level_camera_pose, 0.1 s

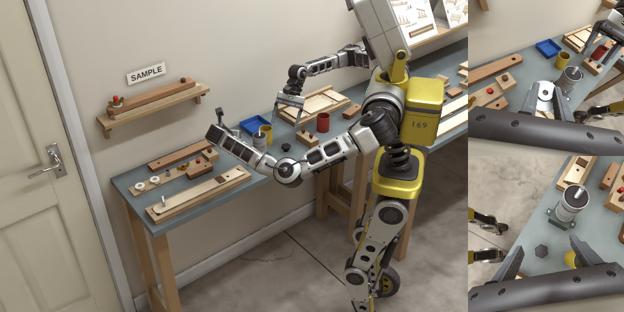R 139 1048 1660, -30 85 -43, -94 -19 27, 84. L -70 1001 1514, 22 57 80, 96 0 -26, 25. Base. Camera 2030, -4 59 81, 100 6 0
R535762665470585457406481527084 L482750629522557580596500474025 B500500500

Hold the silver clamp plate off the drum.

R533760664463580452410482540084 L482750629522557580596500474000
